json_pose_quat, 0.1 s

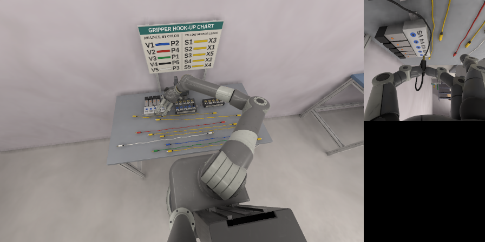R 639 203 1003, 14 66 -74, -98 20 0, 5, tips 0 -17 158, 30 94 176, 0 11 160, -30 106 172. Base. Camera 8 147 1762, 51 -8 -86, -15 -99 0
{"arm": {"position": [0.639, 0.203, 1.003], "rotation": [0.281, -0.590, 0.722, 0.226], "gripper": 0.005, "thumb": [0.000, -0.017, 0.158], "index": [0.030, 0.094, 0.176], "middle": [0.000, 0.011, 0.160], "ring": [-0.030, 0.106, 0.172]}, "base": [0.000, 0.000, 0.000]}

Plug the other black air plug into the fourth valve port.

{"arm": {"position": [0.660, 0.219, 0.978], "rotation": [0.309, -0.567, 0.723, 0.246], "gripper": 0.000, "thumb": [0.000, 0.000, 0.147], "middle": [0.000, -0.015, 0.142], "ring": [-0.030, 0.108, 0.170]}}
